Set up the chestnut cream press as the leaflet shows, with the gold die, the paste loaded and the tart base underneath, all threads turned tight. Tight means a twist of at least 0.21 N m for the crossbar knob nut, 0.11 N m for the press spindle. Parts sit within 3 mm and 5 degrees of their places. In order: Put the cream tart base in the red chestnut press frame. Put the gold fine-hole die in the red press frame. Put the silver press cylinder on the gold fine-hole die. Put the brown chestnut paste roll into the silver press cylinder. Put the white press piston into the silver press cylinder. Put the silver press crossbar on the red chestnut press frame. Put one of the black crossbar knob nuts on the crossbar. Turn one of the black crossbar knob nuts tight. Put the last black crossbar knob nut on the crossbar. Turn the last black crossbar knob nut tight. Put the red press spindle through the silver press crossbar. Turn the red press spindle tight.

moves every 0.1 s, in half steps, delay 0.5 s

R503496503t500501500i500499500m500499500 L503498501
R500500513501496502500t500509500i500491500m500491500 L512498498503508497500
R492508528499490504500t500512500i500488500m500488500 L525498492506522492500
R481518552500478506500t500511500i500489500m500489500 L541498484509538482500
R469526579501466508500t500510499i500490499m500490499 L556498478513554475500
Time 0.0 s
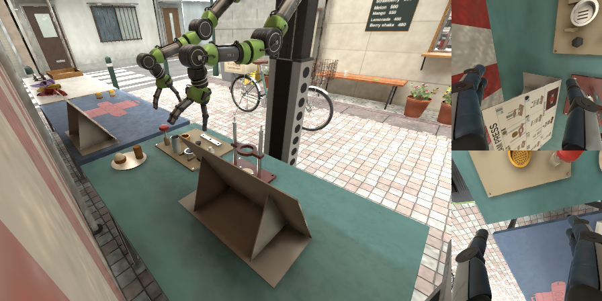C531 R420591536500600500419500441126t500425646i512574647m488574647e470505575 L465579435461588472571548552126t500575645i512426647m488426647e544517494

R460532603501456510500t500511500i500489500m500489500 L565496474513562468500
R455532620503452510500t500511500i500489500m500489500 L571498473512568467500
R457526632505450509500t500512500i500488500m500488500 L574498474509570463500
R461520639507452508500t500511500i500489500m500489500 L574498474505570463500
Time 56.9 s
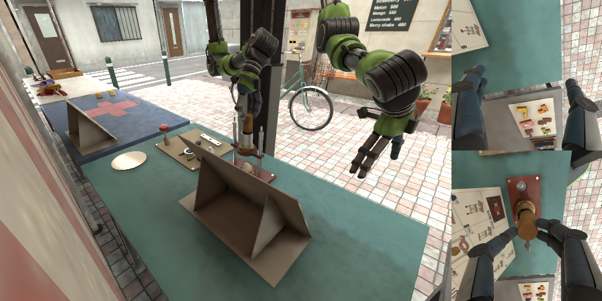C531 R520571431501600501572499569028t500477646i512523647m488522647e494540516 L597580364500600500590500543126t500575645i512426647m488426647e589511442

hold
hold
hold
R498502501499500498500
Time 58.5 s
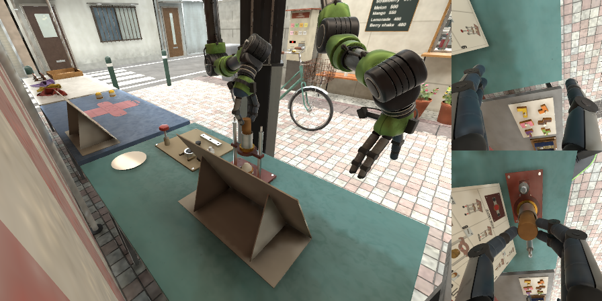C531 R518576431505600495572499569028t500477646i512523647m488522647e491541522 L597580364500600500590500543126t500575645i512426647m488426647e589511442

hold
hold
R497500503500502500500t500501500i500499500m500499500
Rt500501500i500500501m500500501
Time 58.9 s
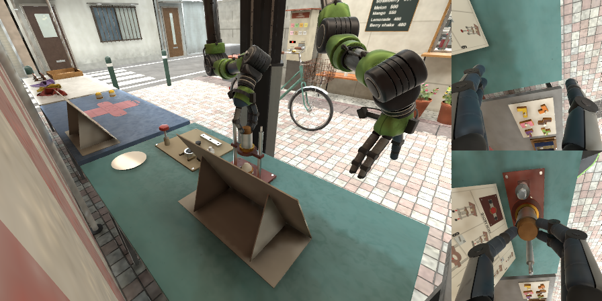C531 R518584431505600495572499569028t500477646i512523646m488522647e490541523 L597580364500600500590500543126t500575645i512426647m488426647e589511442

Rt500498500i500502500m500502500
R499498503498502501500t500497500i500503500m500503500
R499484503t500495500i500504500m500504500
R499466504t500493500i500505500m500507500
R493444511500500500500t500495500m500505500
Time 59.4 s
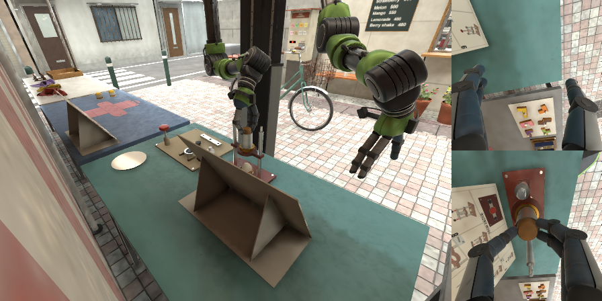C531 R518584431506600495572499569028t500477646i512523647m488522646e490541523 L597580364500600500590500543126t500575645i512426647m488426647e589510442

R482432523501498502500m500503500
R460436545503498503500
R440454568
R424484588503498503500
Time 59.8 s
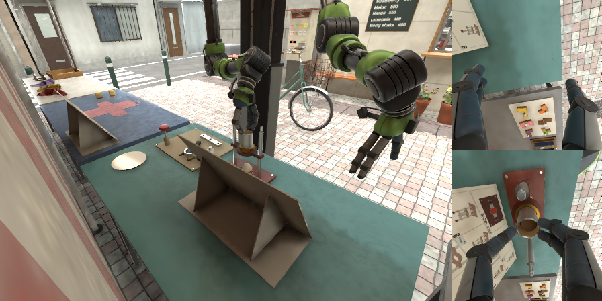C531 R518583431506600495573500568035t500474646i512526647m488525646e490541523 L597580364500600500590500543126t500575645i512426647m488426647e589510442

R414512597501496504500
R411540601501496504500
R413562596503496503500
R418578590
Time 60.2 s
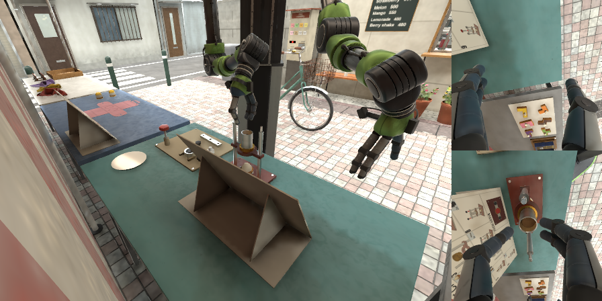C531 R514574435505600495573500569042t500470646i512529647m488529646e489541525 L597580364500600500590500543126t500575645i512426647m488426647e589510442

R424590582503498503500
R429600578
R433606572501498504500
R438612567
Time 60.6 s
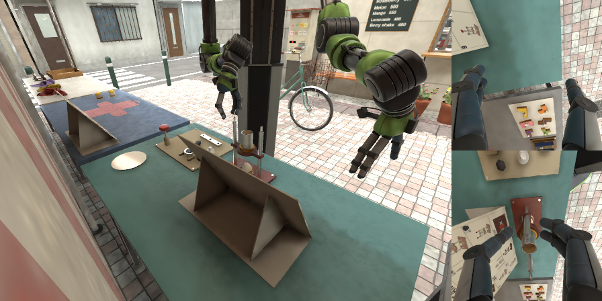C531 R501576450503600496571500570042t500470646i512529647m488529646e483541540 L597580364500600500590500543126t500575645i512426647m488426647e589511442

R443614558501498502500
R454606547503498501500
R468596536
R482574521501498502500
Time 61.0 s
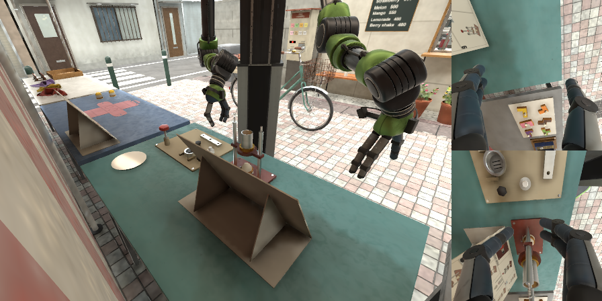C531 R489590462502600498571500571042t500470646i512529647m488529646e479537558 L597580364500600500590500543126t500575645i512426647m488426647e589510442

R490554514
R496532506
hold
hold
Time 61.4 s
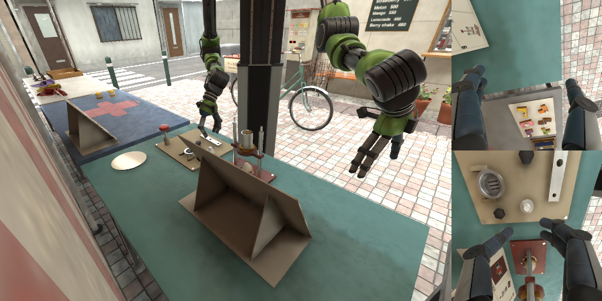C531 R480607471501600500570500572042t500470646i512529647m488529646e482533568 L597580364500600500590500543126t500575645i512426647m488426647e589510442

hold
hold
hold
hold
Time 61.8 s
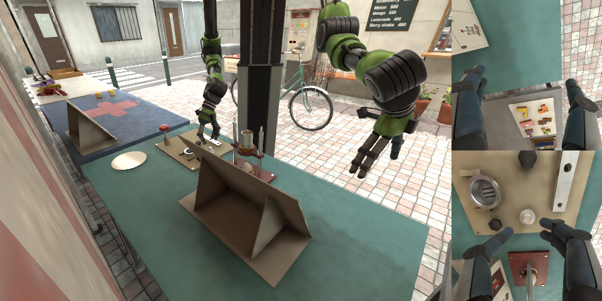C531 R479616473500600500569500572042t500470646i512529647m488529646e483533568 L597580364500600500590500543126t500575645i512426647m488426647e589510442

hold
R503500501
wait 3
R499514503501500502500t500505500i500495500m500496500
R497528503t500506500m500495500
R496540501t500506500i500494500
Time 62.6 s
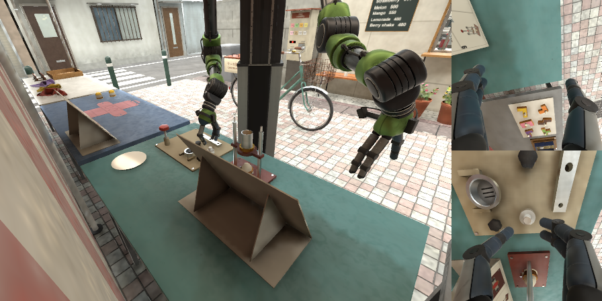C531 R479616473500600500569500572042t500470646i512529647m488529646e483533568 L597580364500600500590500543126t500575645i512426647m488426647e589510442

R498544501m500495500
R499544503t500506498i500496499m500497499
R501538502t500501500i500499500m500498500
R501526502500500500500
hold
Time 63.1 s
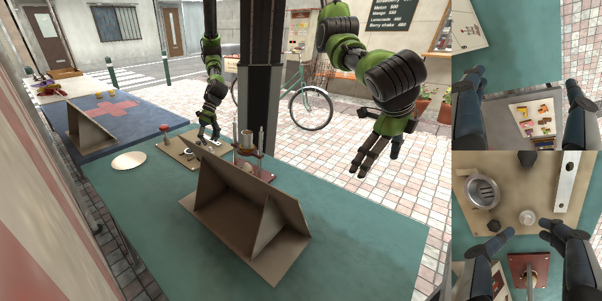C531 R479618473500600500569500572036t500473646i512526647m488527646e483534567 L597580364500600500590500543126t500575645i512426647m488426647e589510442

Rt500499500
hold
hold
Rt500505500i500495500m500496500
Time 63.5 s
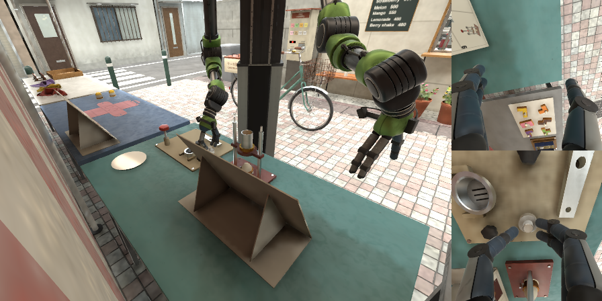C531 R478625473500600500569500572026t500478645i512522646m488522646e484535564 L597580364500600500590500543126t500575645i512426647m488426647e589510442

hold
Rt500505500i500495500m500495500
Rt500505500i500495500m500495500
Rt500505500i500495500m500496500
Rt500505500i500495500m500495500
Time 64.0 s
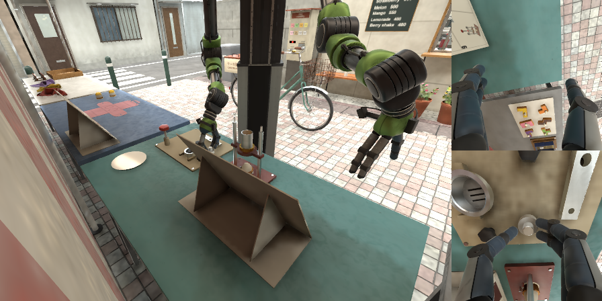C531 R478627473500600500569500572028t500477646i512522647m488522646e484535564 L597580364500600500590500543126t500575645i512426647m488426647e589510442

Rt500505500i500494500m500495500
Rt500501500i500499500
Rm500495500
Rt500505498i500496498m500498499
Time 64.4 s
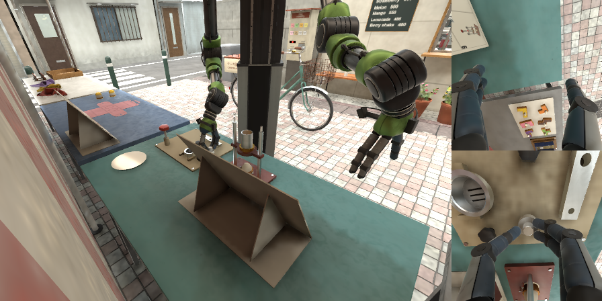C531 R478627473500600500569500572018t500482646i512517647m488517646e484535564 L597580364500600500590500543126t500575645i512426647m488426647e589510442

Rt500508496i500493497m500497498
hold
R499496503t500507497m500497498
R501484502t500506498m500496499
